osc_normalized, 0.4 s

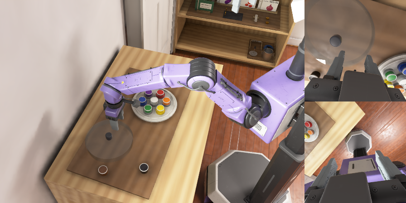R 359 6 451, 0 0 -100, 0 -100 0, 94. L 406 624 95, 0 -1 -100, 59 -81 1, 50. Base. Camera -292 965 1096, 53 -40 -75, -60 -80 0

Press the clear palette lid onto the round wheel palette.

[0.000, 0.000, 0.000, 0.000, 0.000, 0.000, -1.00, -0.035, 0.174, 0.001, 0.000, 0.000, 0.000, -0.05, 0.000, 0.000, 0.000]
